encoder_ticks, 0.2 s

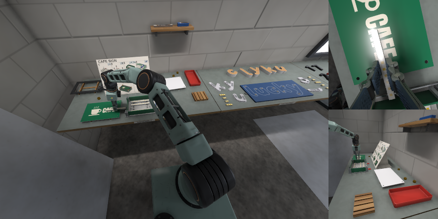R joints -17 72 41 50 -33 61 -45, 597 416 44, 0 20 -98, 100 0 0, 13. Torso joints 380. Base. Head -8 50. Camera -4 124 691, 63 -9 -77, -15 -99 0
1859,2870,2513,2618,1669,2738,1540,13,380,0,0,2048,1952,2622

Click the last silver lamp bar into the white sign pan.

1862,2857,2515,2620,1673,2748,1540,0,380,0,0,2048,1952,2621
